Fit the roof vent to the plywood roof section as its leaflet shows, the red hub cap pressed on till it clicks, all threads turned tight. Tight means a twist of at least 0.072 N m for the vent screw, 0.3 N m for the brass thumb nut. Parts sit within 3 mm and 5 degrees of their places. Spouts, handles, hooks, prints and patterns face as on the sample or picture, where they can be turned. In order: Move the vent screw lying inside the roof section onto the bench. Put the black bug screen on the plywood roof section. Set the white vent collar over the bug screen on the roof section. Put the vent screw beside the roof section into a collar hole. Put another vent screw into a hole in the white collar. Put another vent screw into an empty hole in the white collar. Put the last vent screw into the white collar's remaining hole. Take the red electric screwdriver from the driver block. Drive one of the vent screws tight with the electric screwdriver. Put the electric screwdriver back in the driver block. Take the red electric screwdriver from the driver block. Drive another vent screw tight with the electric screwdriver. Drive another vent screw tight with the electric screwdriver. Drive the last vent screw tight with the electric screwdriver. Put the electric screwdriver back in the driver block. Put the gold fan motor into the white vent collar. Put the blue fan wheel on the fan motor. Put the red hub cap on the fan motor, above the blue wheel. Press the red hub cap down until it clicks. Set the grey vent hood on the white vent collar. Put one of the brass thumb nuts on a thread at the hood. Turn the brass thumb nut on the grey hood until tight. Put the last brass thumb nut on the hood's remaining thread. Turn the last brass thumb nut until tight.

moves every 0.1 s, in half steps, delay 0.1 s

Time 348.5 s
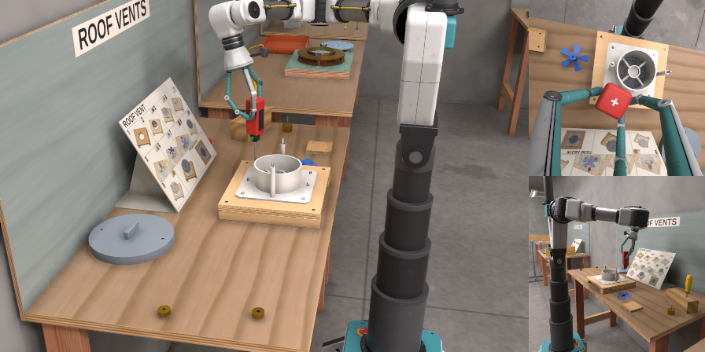C525 R492651676526595485446501416028t500465698i503513693m496513694e545586745

hold
hold
R500498497
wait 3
R503498498502504499500
R503498498502508499500
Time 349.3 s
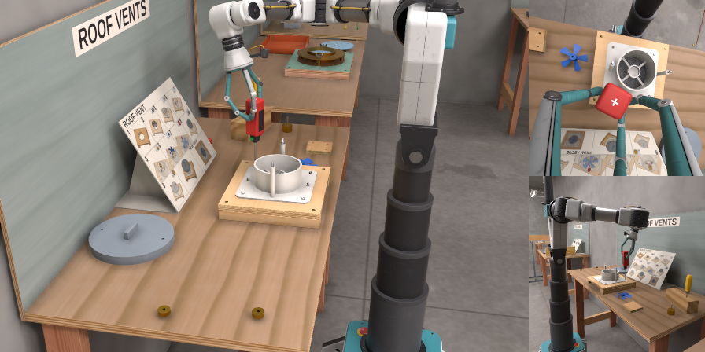C525 R492651676526595485445501416028t500465698i503513693m496513694e545586745

R502500499500512500500
R502500499500514500500
R503498500500514500500
R502498499502514499500
R502498499502514499500
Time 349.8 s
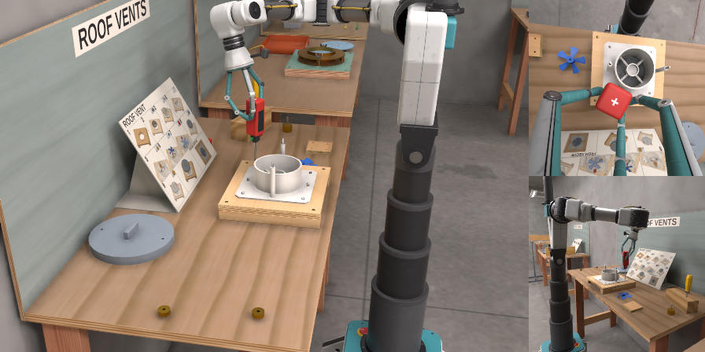C525 R492651677524595482438501421028t500465698i503513693m496513694e546586746

R500496497500498500500
hold
hold
hold
hold
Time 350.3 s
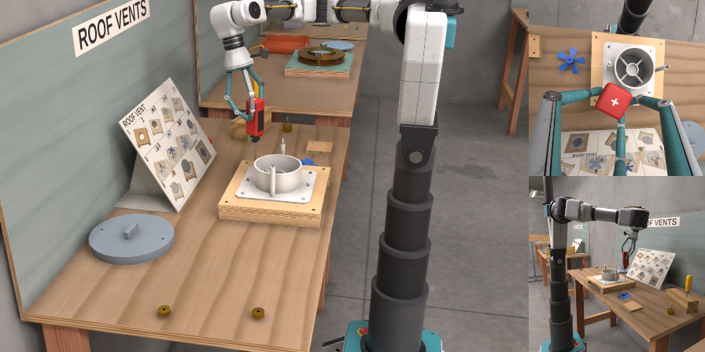C525 R492651677525595482439501421028t500465698i503513693m496513694e546587746

R503498498500504500500
R503498498500508500500
R502498499500510500500
R502498499500510500500
R502498499501510502500
R502498499501512502500
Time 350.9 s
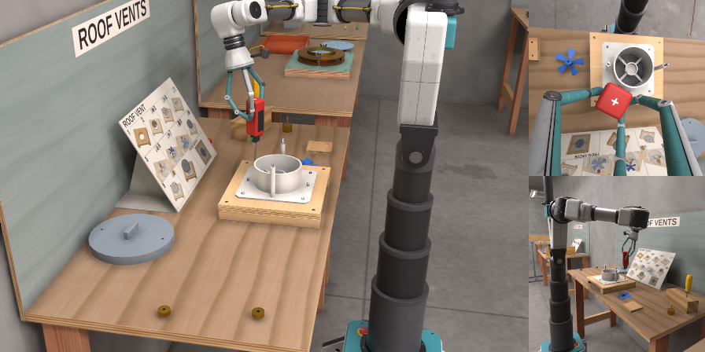C525 R492651677524595481435501424028t500465698i503513693m496513694e547587747

R502498499502512499500
R502498499502512499500
R502498499500512500500
R502498499500512500500
R502498499500512500500
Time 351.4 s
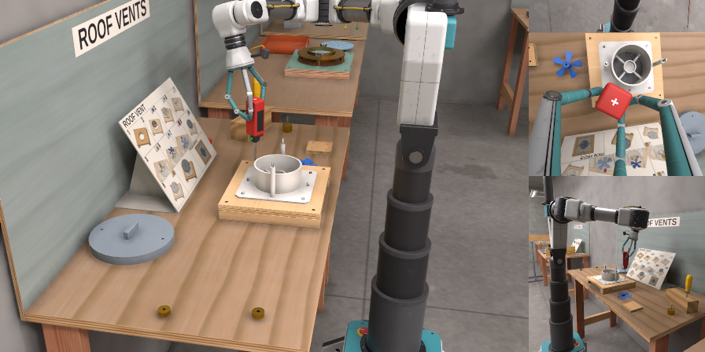C525 R491651677522595479429501430028t500465698i503513693m496513694e548587748

R502498499500512500500
R502498499500512500500
R502498499500510500500
R502498499500510500500
R502498499502510499500
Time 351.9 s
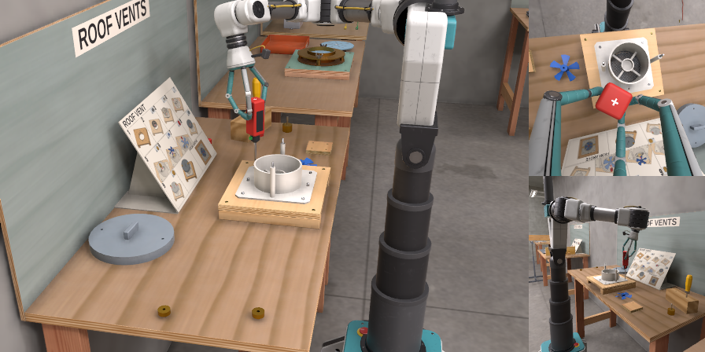C525 R491651677520595477423501436028t500465698i503513693m496513694e550587749

R503498498502512499500
R503498498500512500500
R503498498500512500500
R502498499500512500500
R502498499500512500500
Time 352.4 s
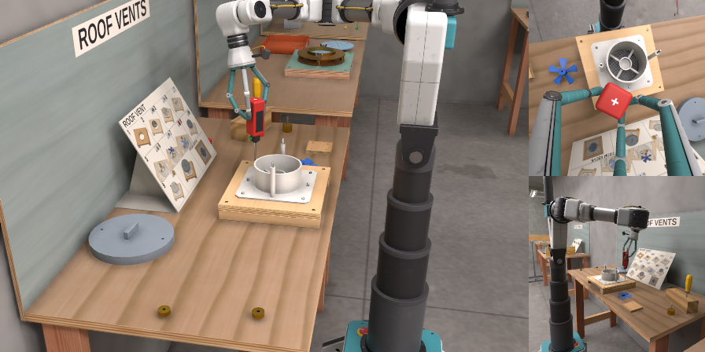C525 R491651677518595476419501442028t500465698i503513693m496513694e551587749

R502498499500512500500
R502498499500512500500
R502498499502510499500
R502498499502508499500
R500498497500506500500
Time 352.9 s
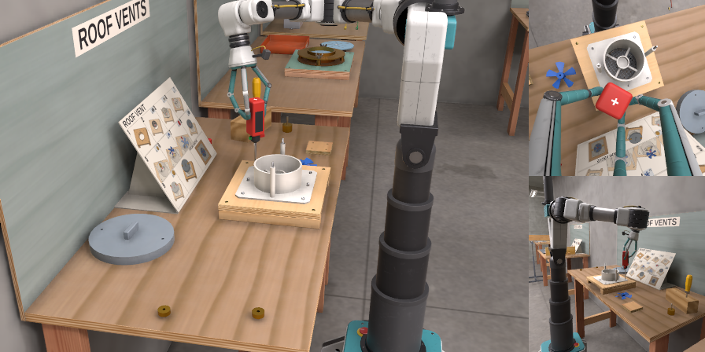C525 R491652677516595475414501448028t500465698i503513693m496513694e553587750

R503498498501504502500
R503496498501504502500
R503496498500504500500
R500496497500504500500
R500496497500506500500
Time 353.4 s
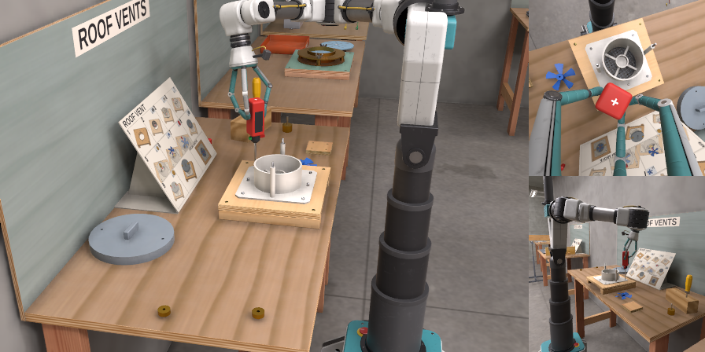C525 R491652677515595474412501452028t500465698i503513693m496513694e553587751

R502496499500508500500
R503496498500510500500
R502496499500512500500
R502496499500512500500
R502496499500512500500
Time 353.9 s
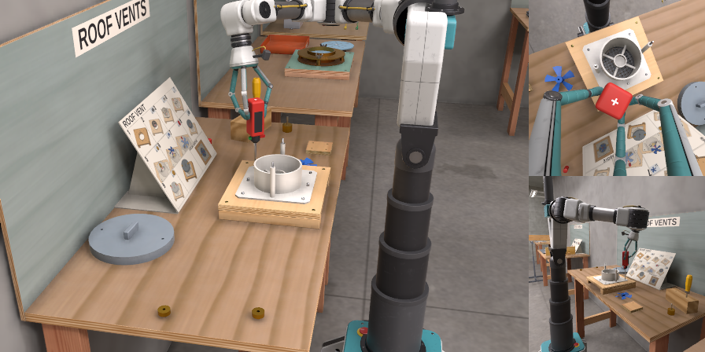C525 R491652677514595473410501456028t500465698i503513693m496513694e554587752

R503496498500512500500
R503496498500512500500
R503496498500512500500
R502496499500510500500
R502496499502510499500
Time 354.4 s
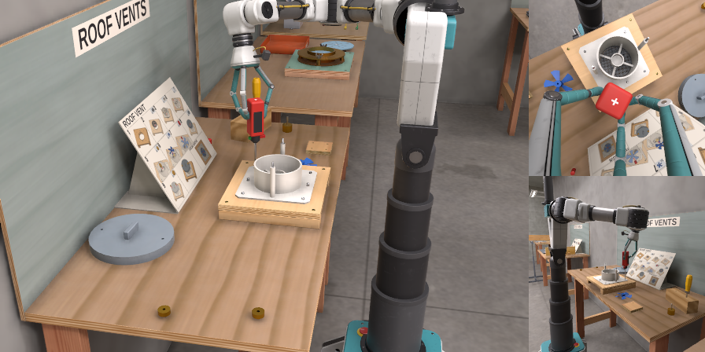C525 R491652677511595472407501464028t500465698i503513693m496513694e556587753

R502496499502510499500
R502496499500510500500
R502496496500498500500
hold
hold
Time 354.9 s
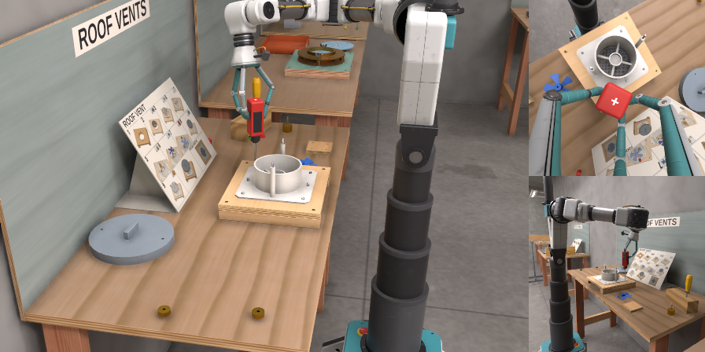C525 R491652678510595472405501468028t500465698i503513693m497513694e556588753

hold
hold
R502496499500496500500
R500496497500492500500
R500494497500492500500
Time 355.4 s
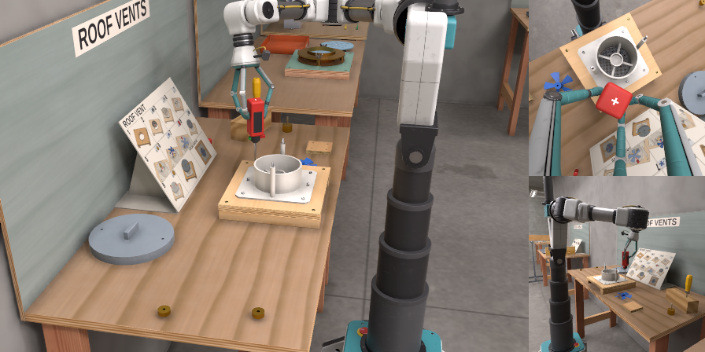C525 R491652678511595472406501466028t500465698i503513693m496513694e556588753

R502490496
R502482496
R502472496
R502456496
R503442498
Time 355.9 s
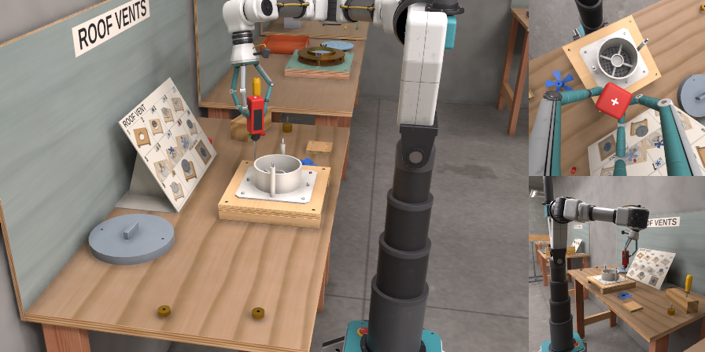C525 R491648677512595472407501463028t500465698i503513693m496513694e555586752

R503438498
R503444498
R502460496
hold
R500488497500498500500
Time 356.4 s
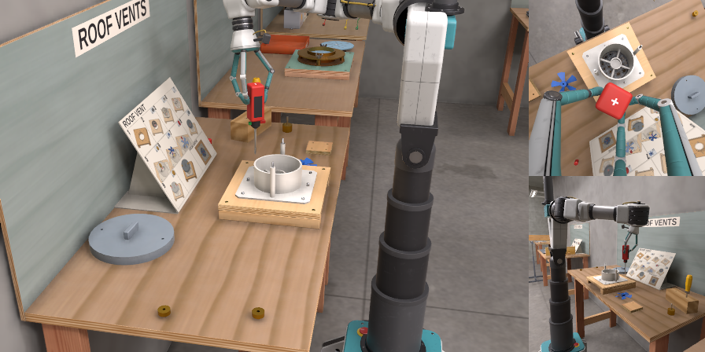C525 R491640677512595472407501463028t500465698i503513693m496513694e555583752

hold
hold
hold
B502496500
B509486500
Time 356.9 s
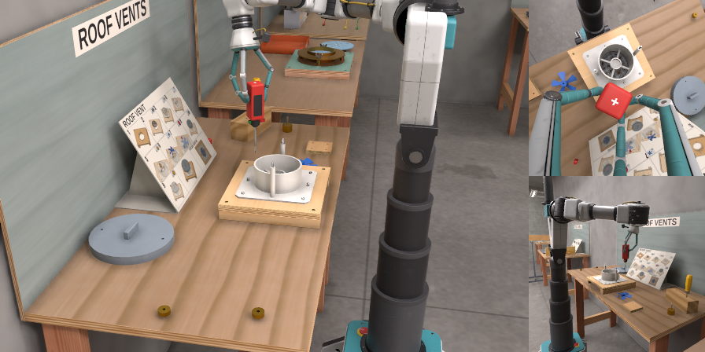C525 R491639678512595472407501462028t500465698i503513693m496513694e554583753

R503498500 B517472499
B522462499
B523461499
B520468499
B512482499
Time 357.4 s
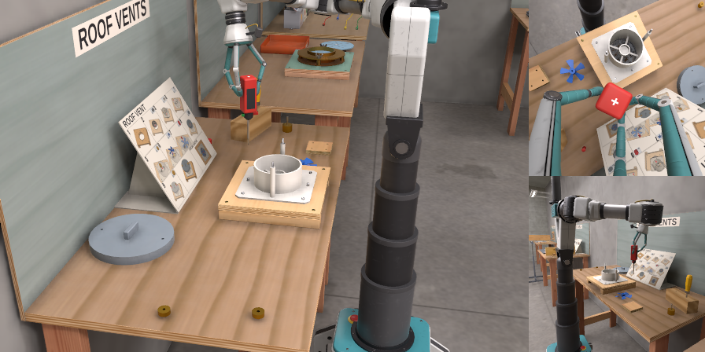C525 R485639697512595472407501463028t500465698i503513693m496513694e551583769

hold
hold
hold
hold
hold
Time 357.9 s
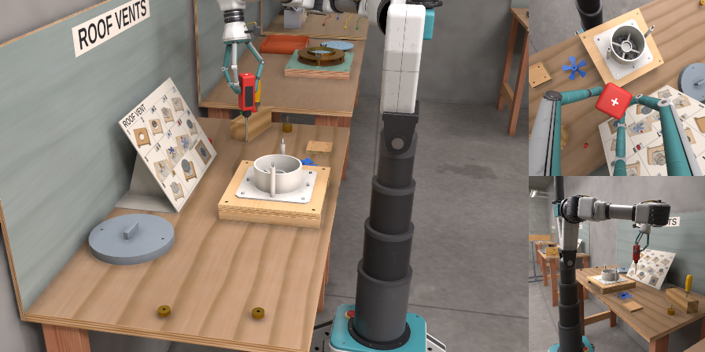C525 R484639697512595473407501463028t500465698i503513693m496513694e546583772

hold
hold
hold
hold
hold
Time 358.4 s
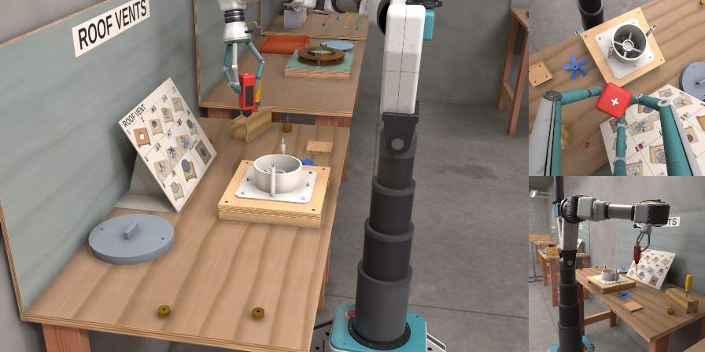C525 R484639700512595472407501463028t500465698i503513693m496513694e548583774

hold
hold
hold
R501496522504502502500
R500496547507502502500
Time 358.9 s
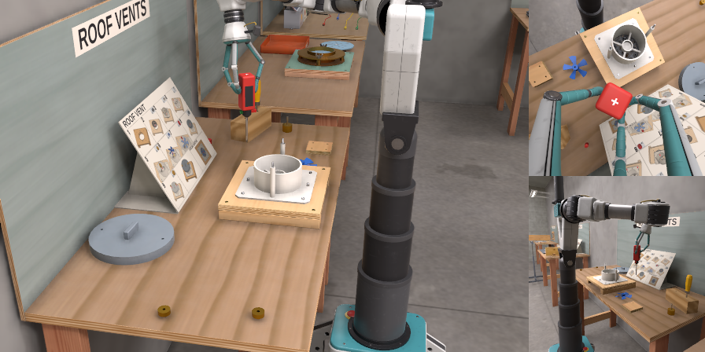C525 R484639699512595472407501463028t500465698i503513693m496513694e548583774

R501494582511504504500
R500494604514504505500
R499494620516506505500
R498494626516506505500
R500494627514506505500
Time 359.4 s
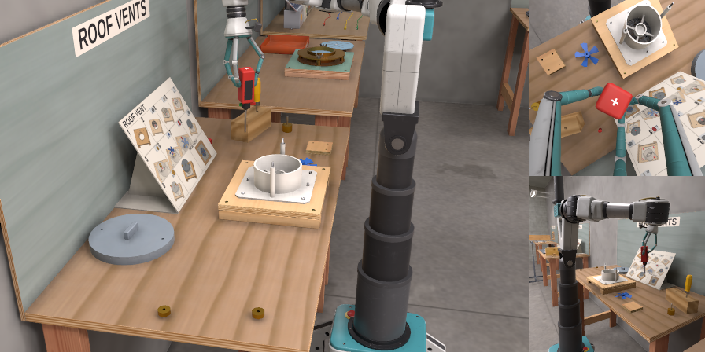C525 R483639721508598480406501466028t500465698i503513693m496513694e557582778

R500494627511504504500e551492522
R498494628507506502500e550490520
R496494630e542490516
R496494630500506497500
R498494631498506497500
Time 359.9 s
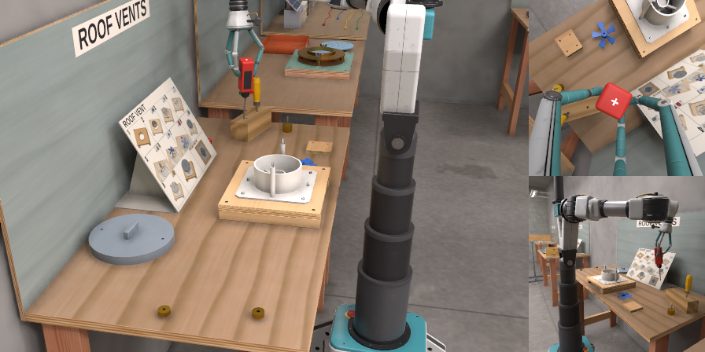C525 R482639747506599484405500469028t500465698i503513693m496513694e566580782

R498494631495506496500
R498496628492506496500
R497500614490504497500
R499508593489504496500
R500518560489502496500
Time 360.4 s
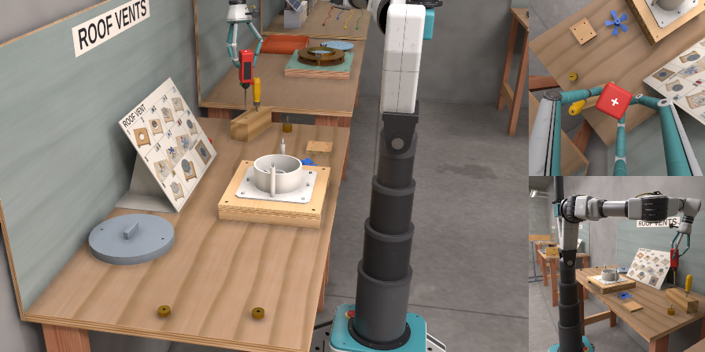C525 R481640772508597477404501473028t500465698i503513693m496513694e568580783

R501526532489502496500
R500522510
hold
hold
hold
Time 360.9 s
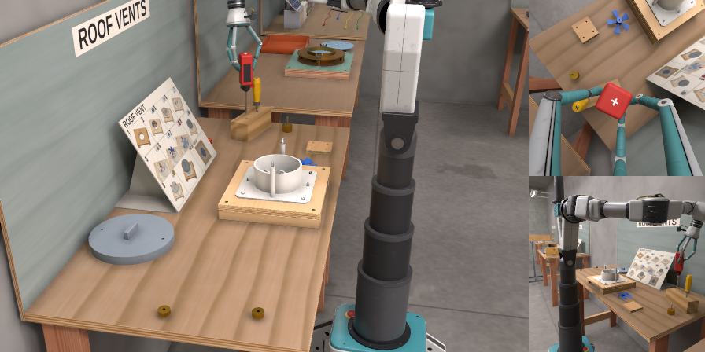C525 R481644776509596472404502474028t500465698i503513693m496513694e566582782

R503496498500500500500
hold
R503494498
R504484489503500500500
R503466478508498504500
R508458450512498503500e514486505
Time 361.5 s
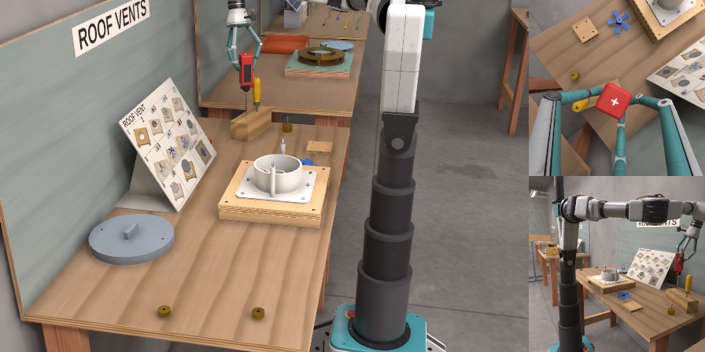C525 R481644776509596472404502474028t500465698i503513693m496513694e566582782

R511466410514496505500e518484507
R514480378512496503500
R514492358511494504500
R515496352510494503500
R517498351507494502500
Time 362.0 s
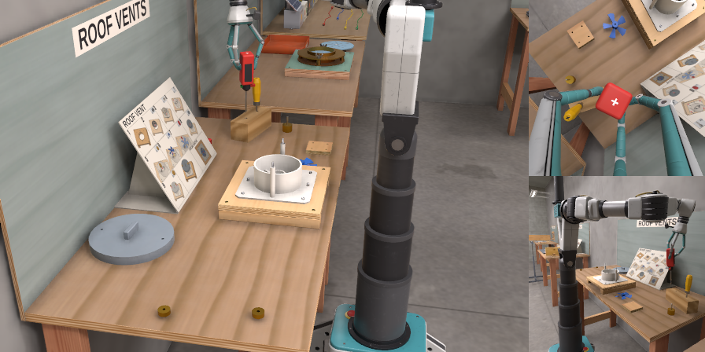C525 R483639760507598481404501471028t500465698i503513693m496513694e569580783

R517498351507494502500
R517498351504494502500
R517498351501494502500
R515498352499494498500e449502478
R516500354496494498500e448504476
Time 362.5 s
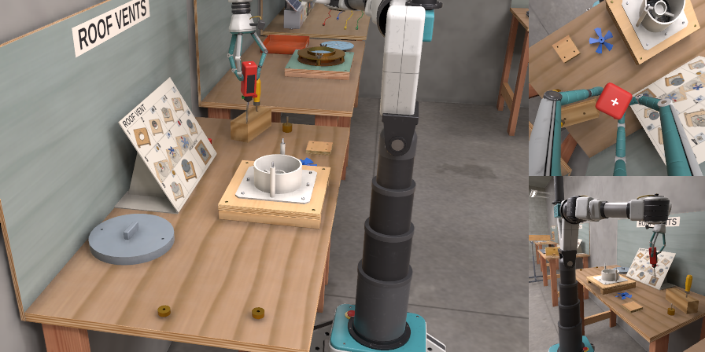C525 R485640731506599486405501467028t500465698i503513693m496513694e562581781

R515500355495494496500e443504473
R517502355493492498500e438510466
R515498355492494496500e437510465
R515498359490494497500e435508459
R514500368489494496500
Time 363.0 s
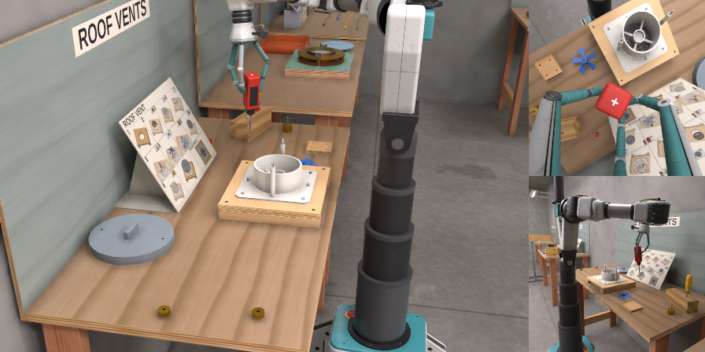C525 R488640701508598483407501463028t500465698i503513693m496513694e549582774

R514508388489494496500
R513520416489496496500
R511530444489498496500
R509536466491500494500
R507532482492500496500
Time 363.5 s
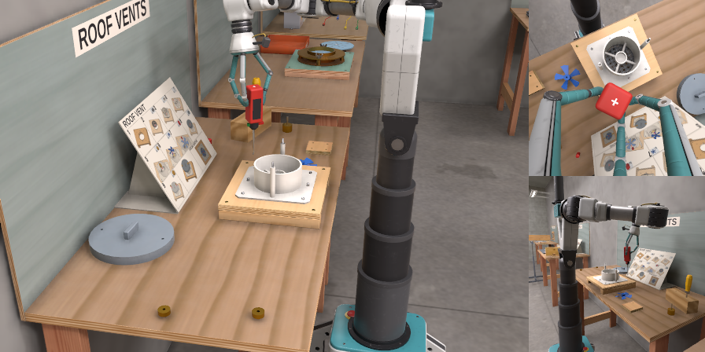C525 R490644680512597477408501460028t500465698i503513693m496513694e539585767

hold
hold
R502498496
hold
hold
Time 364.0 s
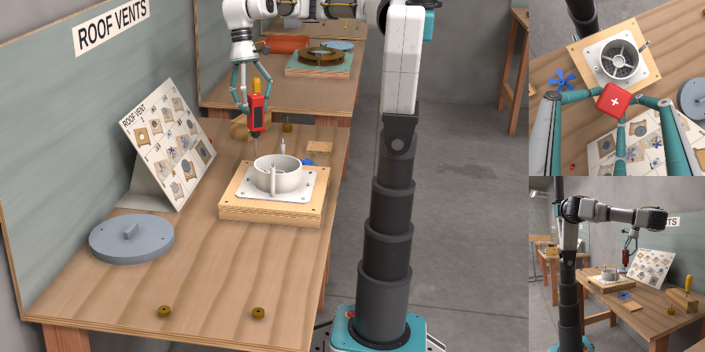C525 R491648678513595473408502460028t500465698i503513693m496513694e539588767

R501500494
R501504494
R501506494
R500506497
R500506497
R500506497
